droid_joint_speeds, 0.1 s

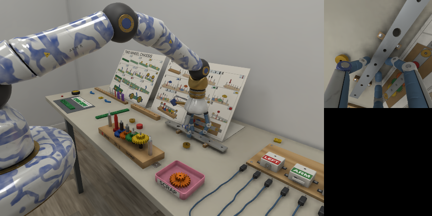R joints 10 62 1 61 -1 57 -8, 656 -97 22, -1 0 -100, 100 -1 -1, 38, tips 0 -28 147, 21 14 147, -22 14 147. Torso joints 536. Base. Camera 65 -557 415, 62 69 -37, 74 -67 1

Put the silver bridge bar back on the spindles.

[0.00, -0.01, 0.00, 0.00, 0.00, 0.02, 0.00, 0.86, 0.000, 0.018, -0.010, -0.018, -0.016, -0.009, 0.018, -0.015, -0.010, 0.000, 0.000, 0.000, 0.00]
